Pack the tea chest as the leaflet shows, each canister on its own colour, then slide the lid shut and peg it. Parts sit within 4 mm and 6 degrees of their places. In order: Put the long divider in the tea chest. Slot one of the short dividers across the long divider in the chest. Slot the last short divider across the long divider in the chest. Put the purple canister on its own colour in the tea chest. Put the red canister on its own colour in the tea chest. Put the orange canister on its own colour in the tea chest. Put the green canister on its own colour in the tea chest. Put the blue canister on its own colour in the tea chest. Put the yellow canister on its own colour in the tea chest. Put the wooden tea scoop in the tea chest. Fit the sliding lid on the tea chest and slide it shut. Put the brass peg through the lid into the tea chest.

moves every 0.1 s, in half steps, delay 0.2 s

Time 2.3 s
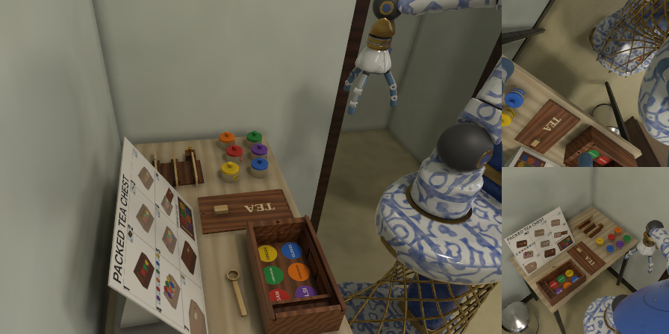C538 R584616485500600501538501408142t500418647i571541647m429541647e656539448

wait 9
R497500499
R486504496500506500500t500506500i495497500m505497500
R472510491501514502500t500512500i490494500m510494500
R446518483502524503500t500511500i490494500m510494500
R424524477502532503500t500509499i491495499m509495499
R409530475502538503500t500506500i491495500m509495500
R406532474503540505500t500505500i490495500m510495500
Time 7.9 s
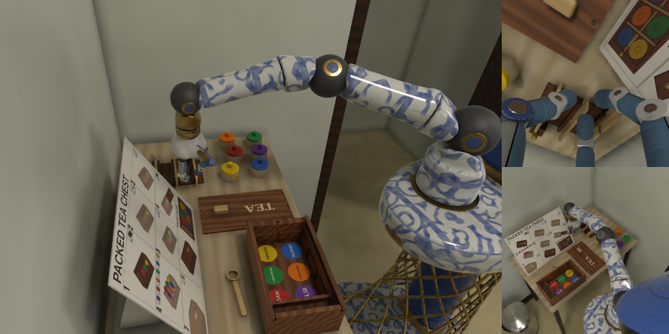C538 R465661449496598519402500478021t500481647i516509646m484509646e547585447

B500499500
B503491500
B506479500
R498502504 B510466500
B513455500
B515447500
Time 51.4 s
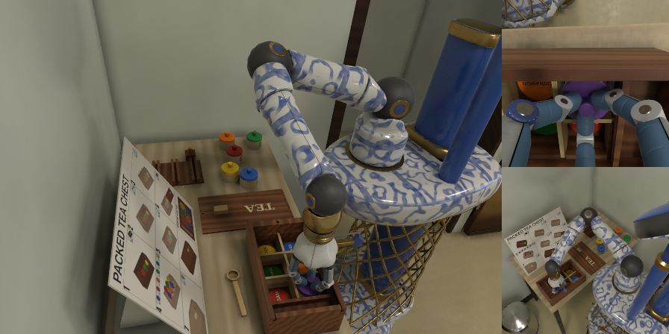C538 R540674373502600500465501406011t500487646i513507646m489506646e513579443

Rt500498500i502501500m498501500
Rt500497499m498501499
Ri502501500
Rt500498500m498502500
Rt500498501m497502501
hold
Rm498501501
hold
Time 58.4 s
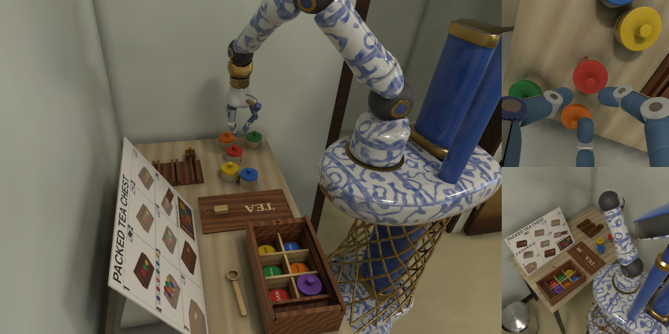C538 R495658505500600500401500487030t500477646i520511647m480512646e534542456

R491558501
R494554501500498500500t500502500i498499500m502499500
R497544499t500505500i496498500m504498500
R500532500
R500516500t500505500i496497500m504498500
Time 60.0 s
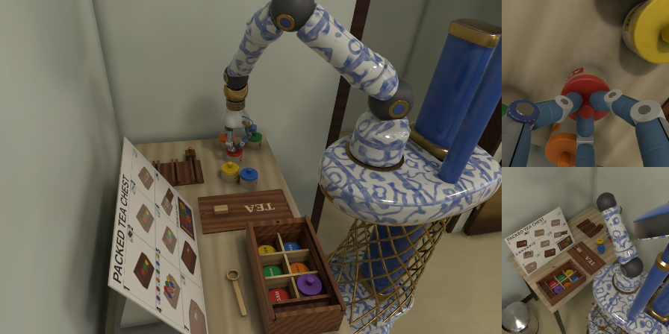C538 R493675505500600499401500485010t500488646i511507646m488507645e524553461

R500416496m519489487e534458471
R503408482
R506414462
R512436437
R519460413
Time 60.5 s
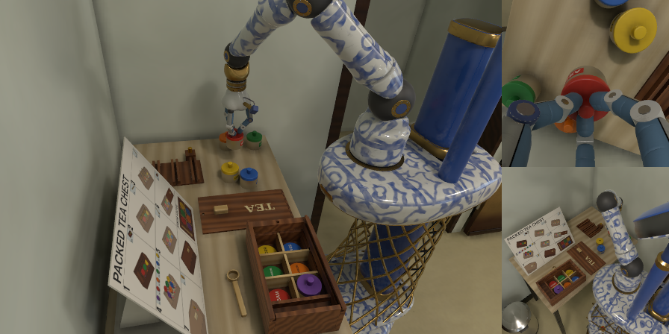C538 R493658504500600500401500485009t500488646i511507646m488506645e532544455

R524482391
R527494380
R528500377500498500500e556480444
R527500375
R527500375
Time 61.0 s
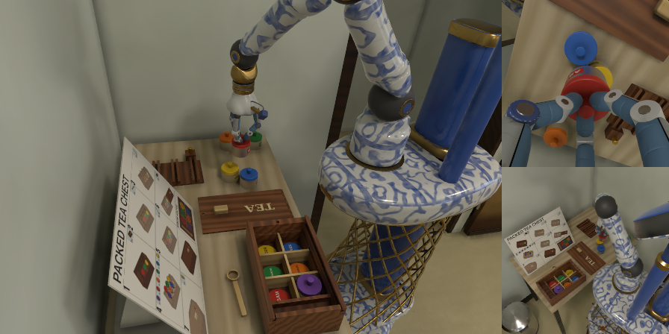C538 R499649476500600500401500485009t500488646i511507646m488506645e547533442

R527500375
R527500375499498498500i481488487m520490488
R527500375
R527498375e543502459
R528498377e542506457
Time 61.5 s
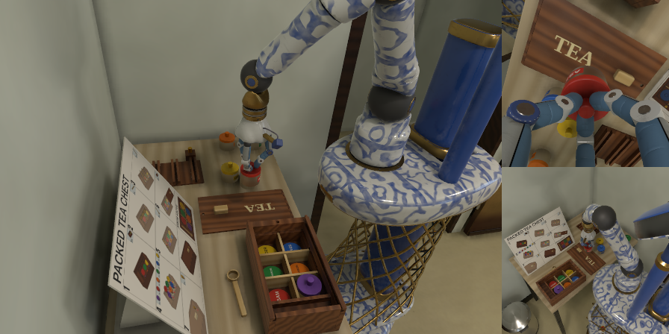C538 R506649446500600501401500484009t500488646i512507646m488507645e562530430

R527500375e538508457
R525500376e533512458
R525500376497498499500e531516459
R525500376e530520457
R527500375498498501500
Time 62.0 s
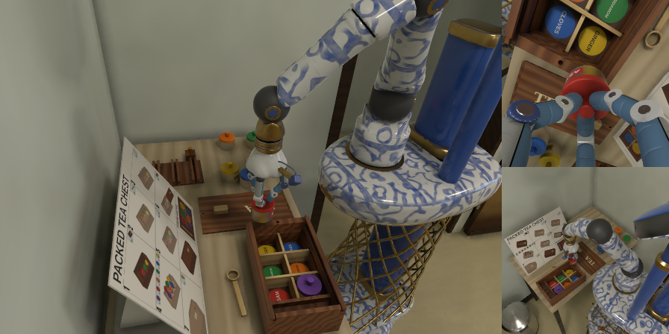C538 R514649409501600501401501484009t500488646i512506646m489507646e573532418

R527500375
R523504389
R519508406
R513512435
R508516463
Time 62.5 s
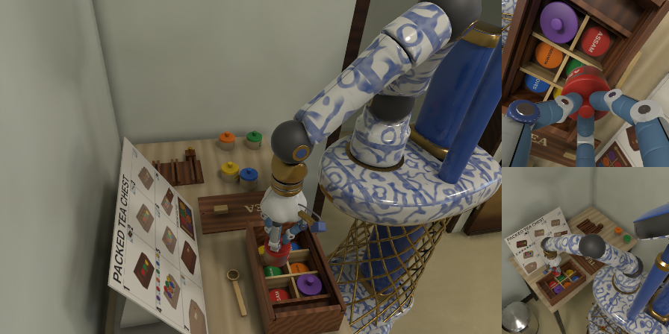C538 R522650378500600501402500483009t500488646i512506646m489507646e580538406

R503510485
hold
hold
hold
hold
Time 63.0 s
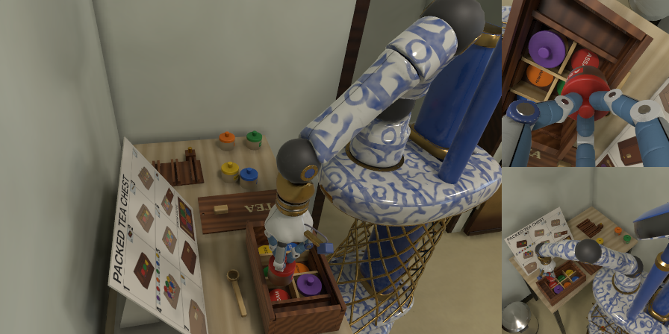C538 R523652370500600500402500483009t500488646i512506646m489507646e581542401

R505508497500498500500
R510518497
R508534498
R503546501e494522478
R501548502
R500544500
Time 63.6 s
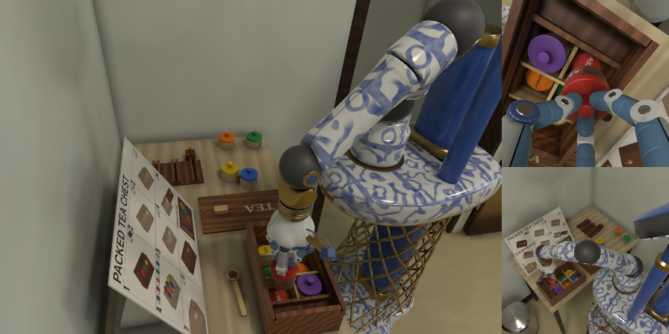C538 R525655370500600500402500482009t500488646i512506646m489507646e581544400

R501540502
R501540502
R500536500
R500528500t500511494i485492491m515492491
R500516500t500504498i495497497m505497497
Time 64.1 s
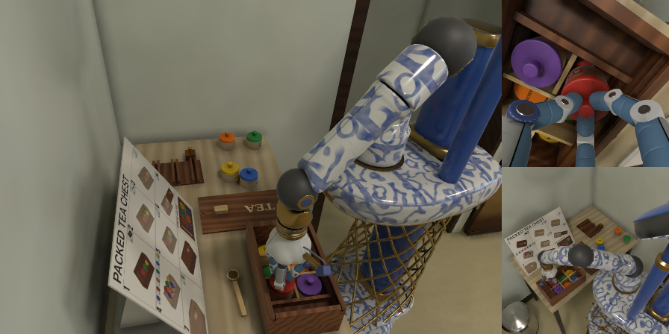C538 R525669370501600500402501482009t500488646i512506646m489507646e577550395

Rt500499500i501500500m499500500
Rt500499500i501500500m499501500
Rt500498500i501501500m499501500
Rt500498500i501501500m499501500
Rt500497500i502501500m498501500
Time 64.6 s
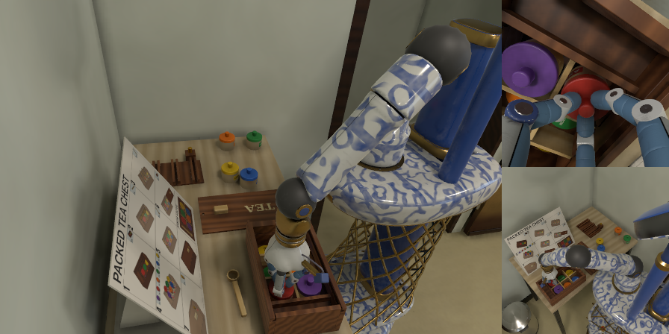C538 R525673369501600500402501482013t500487646i513507646m487508646e576552393

Rt500498500
Rt500498500i501501500
Rt500498500i501501500m498501500
hold
Rt500498500i501501500
hold
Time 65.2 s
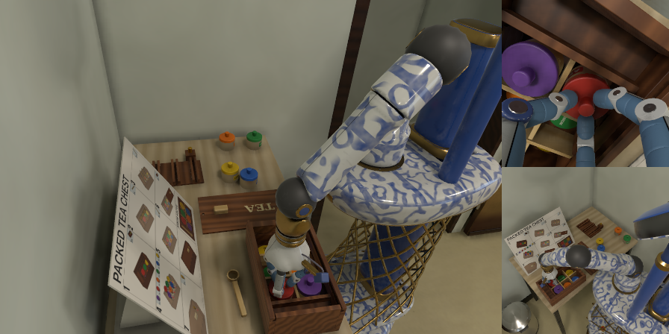C538 R525673370501600500402500482019t500482646i516509646m485509646e576552393

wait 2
R499484503t500496500i503502500m497502500
R498466508500498500500
R494452525500494500500
R488446547500490500500
R481458578500484500500e491456544
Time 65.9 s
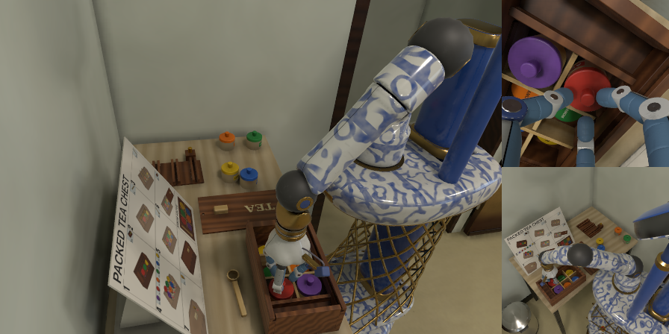C538 R525668371500600500402500481028t500477646i519511646m481511646e577550395

R475478605500478500500e477462548
R471494621502476499500
R471500628502474499500
R469500629502474499500
R469502629502474499500
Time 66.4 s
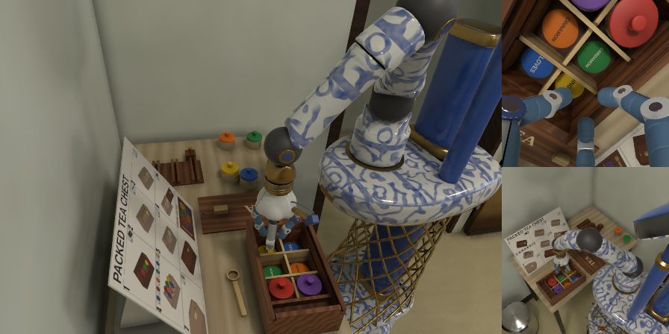C538 R518661396500600499407500463029t500477646i519511646m481512646e572539407

R469502629502474499500
R470502627502472499500e453492555
R470502627501472502500e455496554
R468502628501474502500
R468502628502474499500
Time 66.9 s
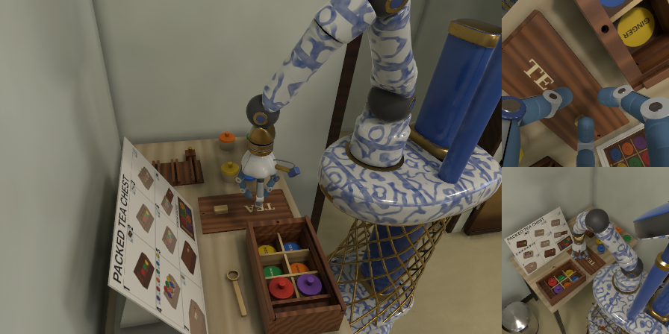C538 R510662430501600499419500441029t500477646i519511646m481512646e559534424

R468502628502472499500
R470502627500472500500
R471504628501474502500e457514562
R468504628501474502500
R467502626503474501500
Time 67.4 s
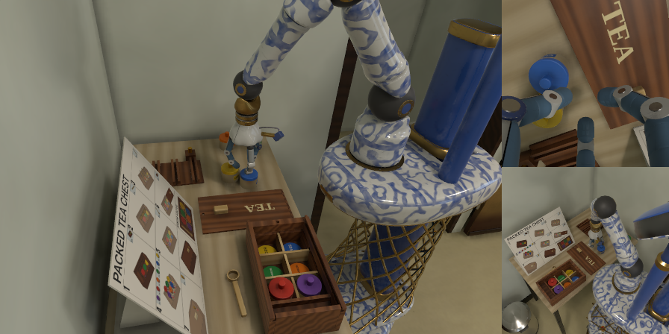C538 R501662465500600499436499423029t500477646i519511646m481512646e546535442

R466502629503472501500
R468502628500472500500
R470502627500474500500e466534573
R469504625501474502500e470538571
R472506614501476502500e475540568
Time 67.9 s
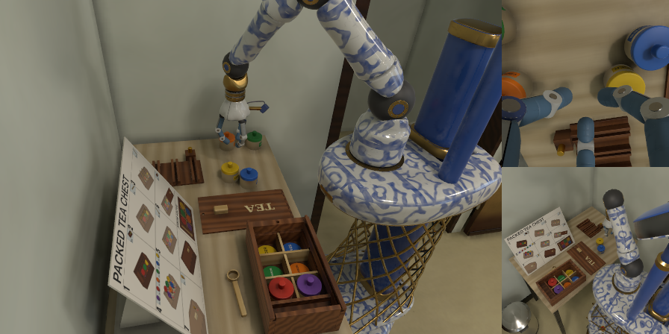C538 R492663500501600499457500410029t500477646i519511646m481512646e535541461

R474510598501480502500e480538560
R482514568501486502500e484532544
R490516538501492502500
R496512516
hold
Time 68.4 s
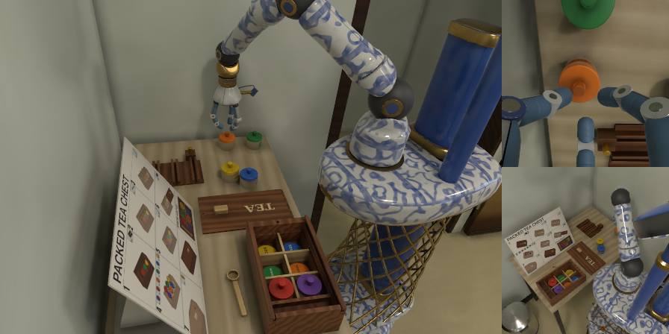C538 R486665525501600499474500403029t500477646i519511646m481512646e529551478

hold
hold
hold
R499516498
R498534497500498500500t500502500i498499500m501499500
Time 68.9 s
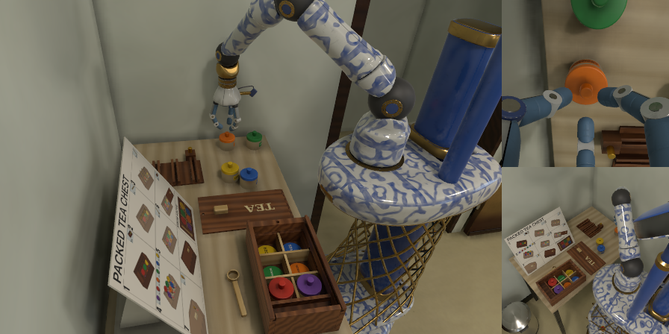C538 R485666526500600500475500403029t500477646i519511646m481512646e528553480

R499540498t500504500i496498500m503498500
R500536500
R502522499t500504500i496498500m503498500
Rt500504500i496498500m503498500
Rt500504500i496498500m503498500
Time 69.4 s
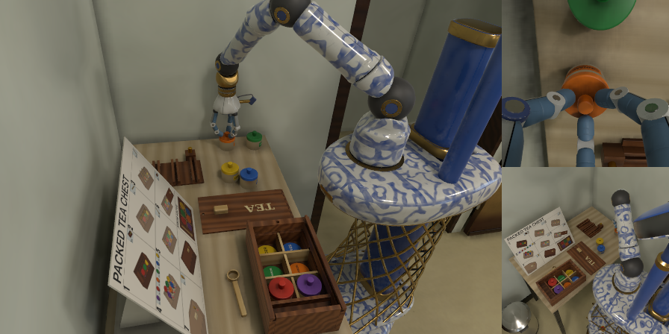C538 R485675526500600500475500403023t500480646i516510646m483510646e526557482

R500500500t500504500i496498500m503498500
Rt500504500i496497500m504498500
Rt500499500i501500500
Ri501500500m504498500
Rt500504498i495497497m503498498
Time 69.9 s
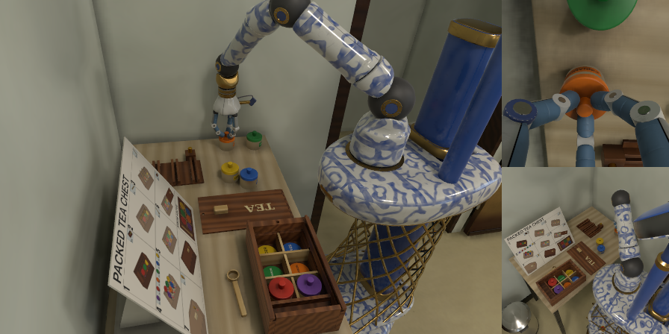C538 R485675526500600500475500403014t500485647i512508647m487508646e525557482

R500498500t500511495i487492493m511494493
R500484500t500516493i481489489m516491489
R500464500t500512494i485491491m514492491
R500432500m513492492
R501408497t500512494i485490490m514491491
R506402483500502500500t500514493i483489489m516490490
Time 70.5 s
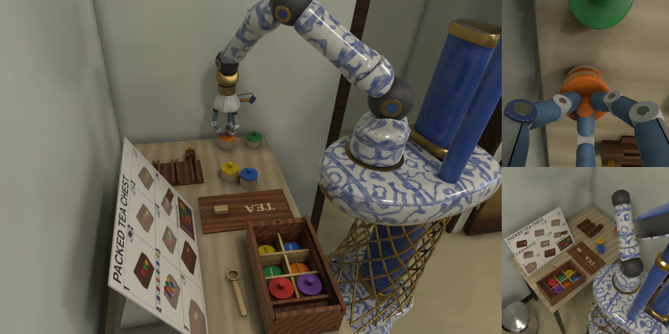C538 R485671526500600500475500403010t500486646i511507646m489507645e527555481

R513410462t500516492i481488487m518489488e538446454
R524436435500504500500i480488486m519489487
R534462408500506500500
R542482390499506498500
R545494379499506498500
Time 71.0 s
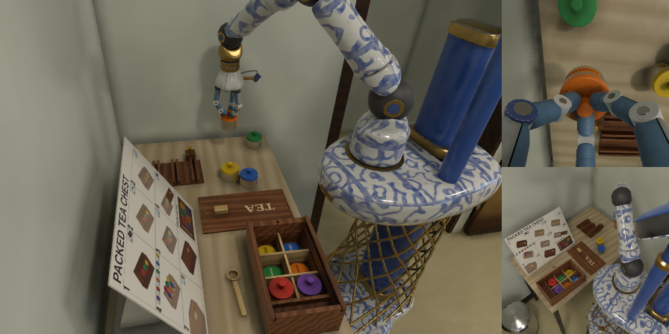C538 R488649518499600500474500404009t500486646i510507646m490507645e537541471

R546500373501506497500
R549500374499506498500
R549500374499508498500
R549500374499508498500
R549500374499506498500
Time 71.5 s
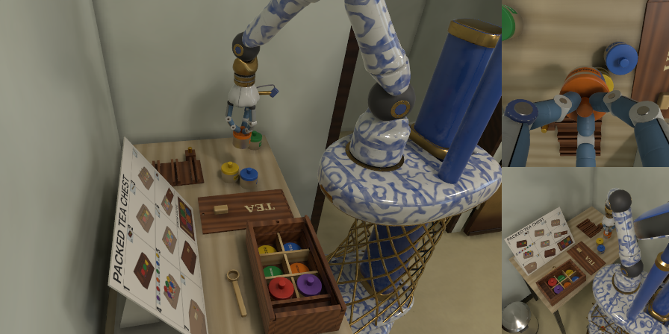C538 R500647486499600501468500405009t500486646i510507646m490507645e552529456

R547500375499506498500
R547500375499508498500
R547500375499508498500
R547500375497506499500e536494470
R547498375497506499500
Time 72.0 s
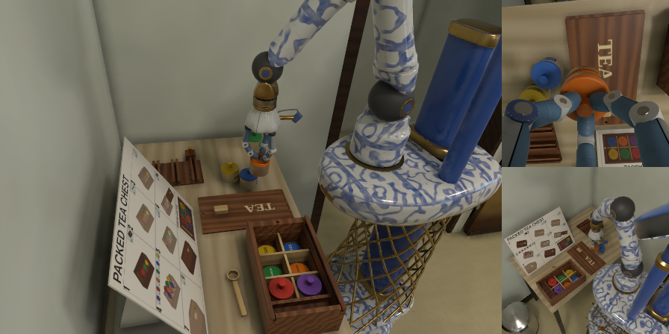C538 R512647456499600501462501407009t500486646i510507646m490507645e567524448

R546498373499506498500t500516491i479488486m518488488
R546500373500506500500
R546502373498508501500
R546500376497508499500
R544502384497506499500
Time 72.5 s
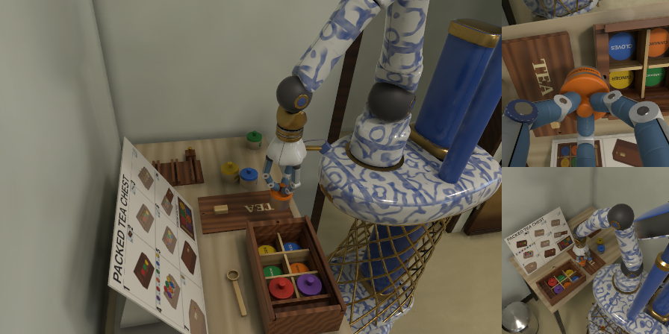C538 R526648419499600501456501410009t500486646i510507646m489506645e575523439

R537508397497506499500
R525514428
R514516457
R505510481
hold
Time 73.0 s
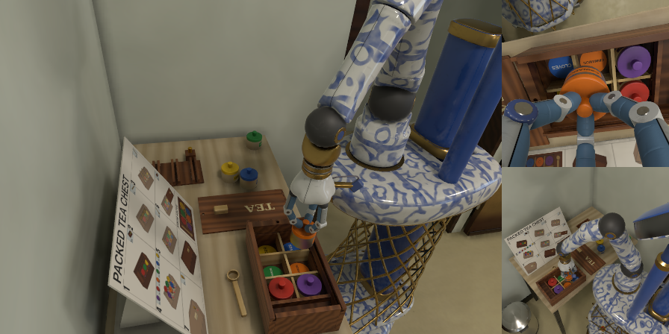C538 R537649392499600501451500413009t500486646i510507646m489506645e577526428

hold
hold
R497512499499502498500
R496526498500502496500
R496544498500500496500
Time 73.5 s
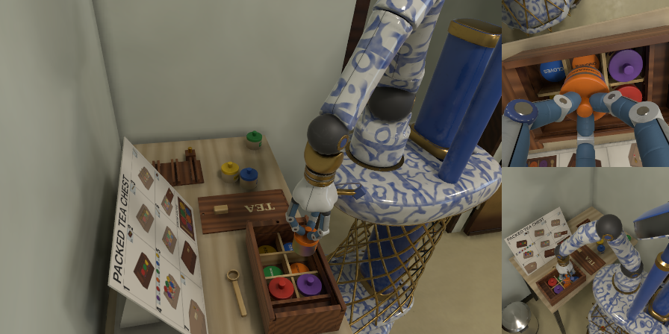C538 R538651389500600500451500413009t500486646i510507646m489506645e577527426

R497554499
R501552502
R501544502
R501540502
R499540503t499517491m518489488
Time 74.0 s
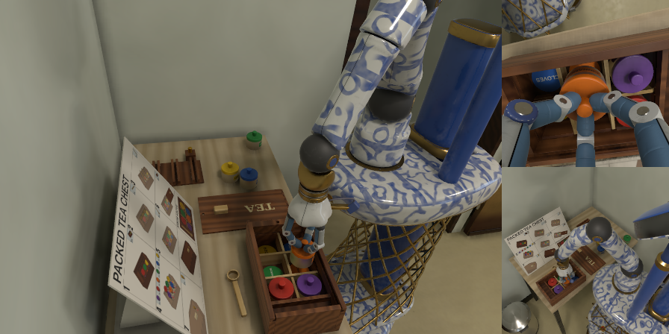C538 R537662389502600500451501413009t500486646i510507646m489506645e570532418

R498536501
R500530500t499513494i485490491m514492492
R500516500t500504498i495496497m505497498
R500504500t500499500i501500500m499500500
Rt500499500i501501500m499500500
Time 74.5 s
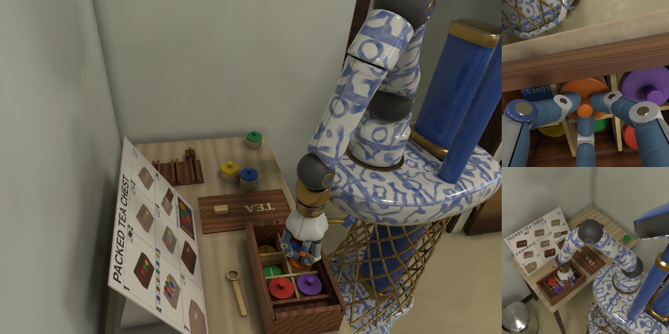C538 R537672389502600499451501413009t500487646i510507646m489507645e564538413

Rt500498500i501501500m498501500
Rt500498499i501501499
Rt500497499i502501499m498501499
Rt500499500
Rt500499500i503501500m498501500
